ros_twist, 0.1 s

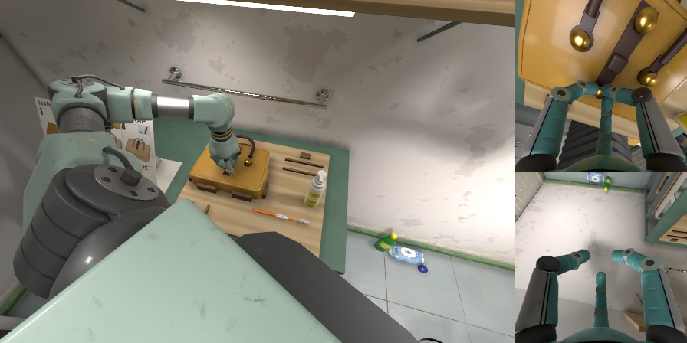R 479 -299 424, 60 13 -79, -4 99 13, 38, tips 0 -27 147, 23 13 146, -23 13 146. L 360 442 94, 0 0 -100, 100 -10 0, 11, tips 0 10 143, 12 -6 144, -17 2 145. Base. Head 42 53. Camera 80 50 695, 44 40 -80, 67 -74 0

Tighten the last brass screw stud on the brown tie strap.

right_twist: {linear: {x: 0.000, y: 0.000, z: 0.000}, angular: {x: 0.00, y: 0.00, z: 0.00}}
right_gripper: {position: 0.038}
right_thumb: {thumb_x: 0.000, thumb_y: 0.000, thumb_z: 0.000}
right_index: {index_x: 0.000, index_y: 0.000, index_z: 0.000}
right_middle: {middle_x: 0.000, middle_y: 0.000, middle_z: 0.000}
left_twist: {linear: {x: 0.000, y: 0.000, z: 0.000}, angular: {x: 0.00, y: 0.00, z: 0.00}}
left_gripper: {position: 0.000}
left_thumb: {thumb_x: 0.000, thumb_y: 0.000, thumb_z: 0.000}
left_index: {index_x: 0.000, index_y: 0.000, index_z: 0.000}
left_middle: {middle_x: 0.000, middle_y: 0.000, middle_z: 0.000}
cmd_vel: {linear: {x: 0.000, y: 0.000}, angular: {z: 0.00}}
head: {pan: 0.00, tilt: 0.00}
